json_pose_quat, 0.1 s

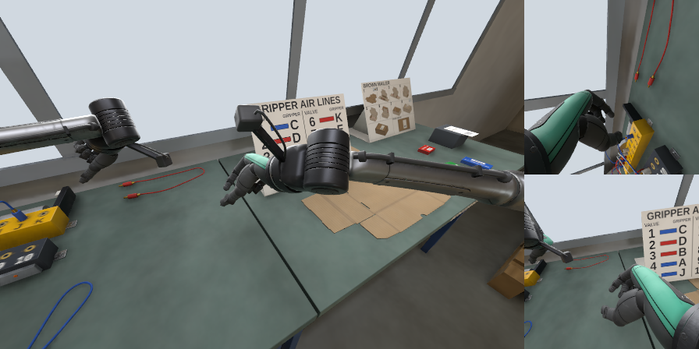R 482 51 178, 0 67 -74, 100 0 1, 17, tips 15 25 124, 15 69 125, 6 43 74, -10 40 66, -21 39 60. L 572 383 173, -20 72 -67, -96 -27 0, 18, tips 15 -24 125, 15 -69 126, 7 -44 74, -10 -40 66, -21 -39 60. Base. Camera 191 -5 429, 81 -4 -58, -4 -100 1
{"right": {"position": [0.482, 0.051, 0.178], "rotation": [0.252, -0.658, -0.661, -0.256], "gripper": 0.017, "thumb": [0.015, 0.025, 0.124], "index": [0.015, 0.069, 0.125], "middle": [0.006, 0.043, 0.074], "ring": [-0.010, 0.040, 0.066], "little": [-0.021, 0.039, 0.060]}, "left": {"position": [0.572, 0.383, 0.173], "rotation": [0.246, -0.728, 0.552, 0.324], "gripper": 0.018, "thumb": [0.015, -0.024, 0.125], "index": [0.015, -0.069, 0.126], "middle": [0.007, -0.044, 0.074], "ring": [-0.010, -0.040, 0.066], "little": [-0.021, -0.039, 0.060]}, "base": [0.000, 0.000, 0.000]}

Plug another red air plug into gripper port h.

{"right": {"position": [0.503, 0.053, 0.162], "rotation": [0.253, -0.659, -0.661, -0.256], "thumb": [0.015, 0.024, 0.124]}, "left": {"position": [0.598, 0.386, 0.155], "rotation": [0.244, -0.730, 0.549, 0.325], "gripper": 0.017, "index": [0.015, -0.070, 0.126], "middle": [0.007, -0.043, 0.074]}}
